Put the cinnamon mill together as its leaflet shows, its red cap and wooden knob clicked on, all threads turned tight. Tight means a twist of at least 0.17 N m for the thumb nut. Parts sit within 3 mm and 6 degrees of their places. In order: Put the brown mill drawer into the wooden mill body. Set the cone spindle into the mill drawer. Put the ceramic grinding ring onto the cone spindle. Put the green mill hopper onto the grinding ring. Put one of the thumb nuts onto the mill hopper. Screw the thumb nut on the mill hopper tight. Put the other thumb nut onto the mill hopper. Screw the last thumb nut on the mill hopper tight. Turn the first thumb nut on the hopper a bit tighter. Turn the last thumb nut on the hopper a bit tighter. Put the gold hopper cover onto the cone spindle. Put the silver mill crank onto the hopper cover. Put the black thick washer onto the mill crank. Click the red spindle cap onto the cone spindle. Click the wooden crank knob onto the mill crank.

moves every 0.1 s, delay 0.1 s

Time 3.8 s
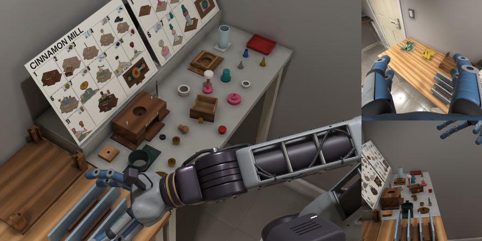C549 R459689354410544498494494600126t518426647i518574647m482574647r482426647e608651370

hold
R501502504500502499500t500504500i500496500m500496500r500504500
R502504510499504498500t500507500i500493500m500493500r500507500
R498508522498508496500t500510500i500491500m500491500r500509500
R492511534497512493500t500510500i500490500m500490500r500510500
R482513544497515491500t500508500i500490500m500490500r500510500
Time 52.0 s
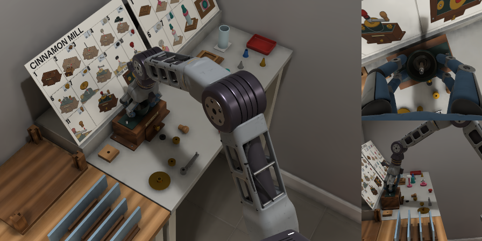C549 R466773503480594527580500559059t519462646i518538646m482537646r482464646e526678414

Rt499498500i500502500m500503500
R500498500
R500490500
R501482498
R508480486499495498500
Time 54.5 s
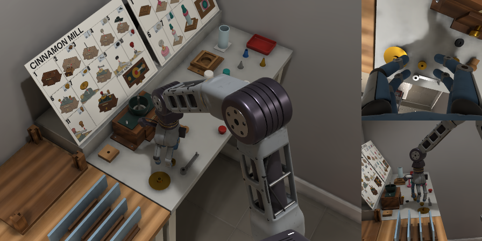C549 R488787462494600502525500597048t518468646i518532646m482532646r482468646e536668399

R500508500t500514496i500479494m500479494r500521494
R500508501t500501500i500499500m500499500r500501500
R500508501t500504500i500494499m500494499r500506499
R500507500t500496502i500507503m500507503r500493503
R500507500
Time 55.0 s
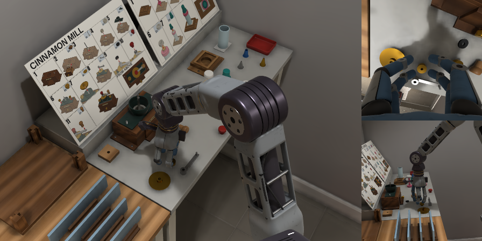C549 R488791462494600502525500597029t518476645i518521645m482521645r482479645e534670401

R500507500
R500506500
R500505500
R500505500
R500505500
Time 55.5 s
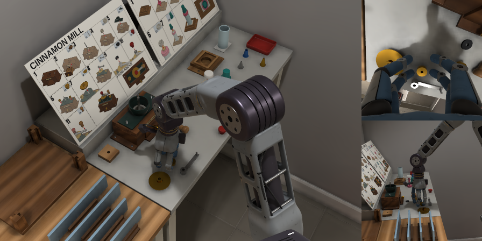C549 R488794462494600502525500597035t518474646i518525647m482525647r482475647e533670402

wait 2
R500500500
hold
Rm500491500r500509500
Rm500483495r500517495
Rm500483494r500517494
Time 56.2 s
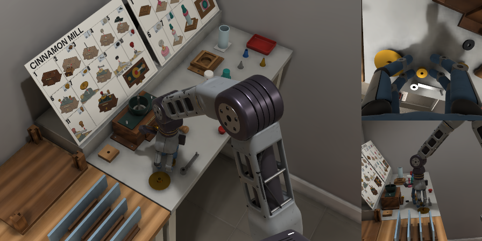C549 R488795462494600502525500597035t518474646i518525647m482523647r482477647e533671403

Rm500483493r500517493
Rm500483493r500517493
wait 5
R500495500
R500490500500499500500
R498482501500494500500
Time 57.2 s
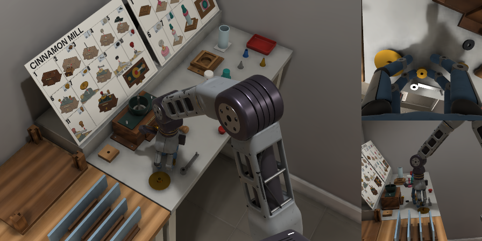C549 R488795462494600502525500597035t518474646i518525647m482518645r482482645e533671403

R495477503500488499500
R491476507500480499500
R487480509500474499500
R486484510500472499500
R486486510500471499500
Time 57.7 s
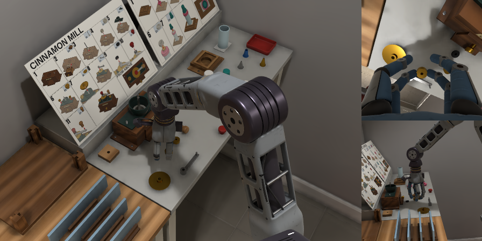C549 R485785464495600501504499600035t518474646i518525647m482518645r482482645e534670401

R486488510500471499500
R486489510500471499500
R487490510500471499500
R487491510500470500500
R487491509500470500500
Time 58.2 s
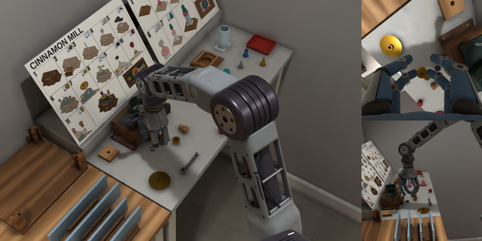C549 R478778470497600499449499586035t518474646i518525647m482518645r482482645e530672404

R487491509500471500500
R486492509500471500500
R486492510499471500500
R486491510499471500500
R486492511499471500500
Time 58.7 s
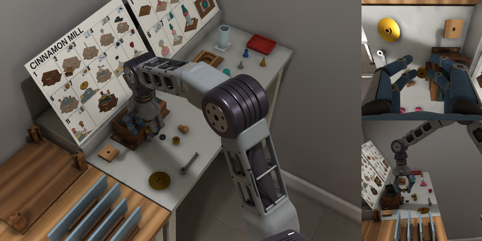C549 R471773475498600498412500548035t518474646i518525647m482518645r482482645e526675408

R485492511500471500500
R484493512499471500500
R483493512499471500500
R482494513499472501500
R483497512499476501500
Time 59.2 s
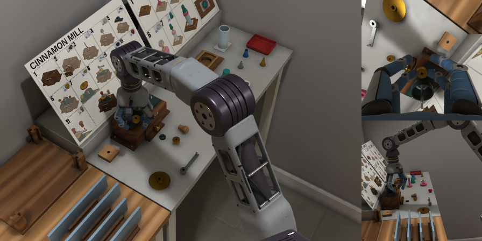C549 R463769481500600496400500498035t518474646i518525647m482518645r482482645e520680413

R485503511499481500500
R490509507500489500500
R496512503
R500509500
hold
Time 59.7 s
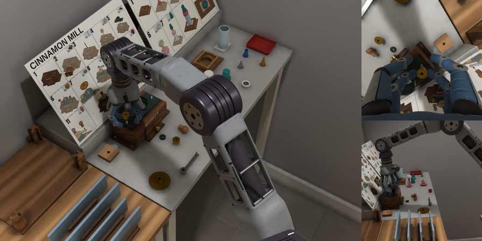C549 R457771485501600495404500471035t518474646i518525647m482518645r482482645e515685418

hold
hold
R500501500498500499500
R500503500497499499500
R499505501497499499500
R500505500
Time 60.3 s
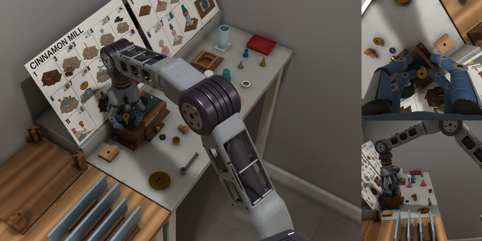C549 R457773485502600493404500470035t518474646i518525647m482518645r482482645e514686419

R500506500
R500505500
R500505500
hold
hold
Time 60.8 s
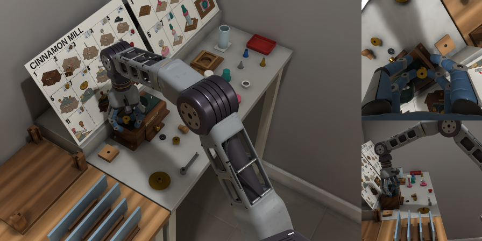C549 R457776485502600492405500470035t518474646i518525647m482517645r482483645e513688420

R499501500500508500500
R497501500500518500500
R496501500500528500500
R495501500500535500500
R495500500500542500500
